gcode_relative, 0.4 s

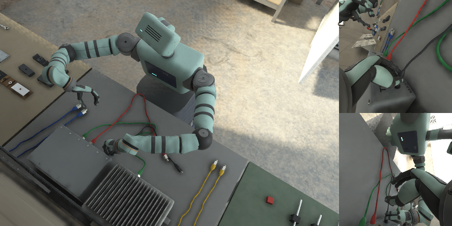R 496 -161 154, 28 44 -85, -84 55 1, 34, tips 13 16 104, 20 63 106, 5 63 105. L 606 37 58, 30 -3 -95, 11 99 0, 9, tips 16 -31 103, 21 -54 106, 5 -52 107. Base. Camera 889 424 1141, -49 -22 -85, -54 84 9

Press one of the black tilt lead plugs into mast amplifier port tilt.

T1 G91 G1 X-0.4 Y0.2 Z0.2 A0.0 B0.0 C0.0 S34.2
T2 G91 G1 X-0.4 Y0.5 Z3.2 A0.0 B0.0 C0.0 S16.9
T2 M100 (thumb) -0.2 11.3 2.3
T2 M100 (index) 2.4 -8.5 0.2
T2 M100 (middle) -0.1 -8.5 0.9
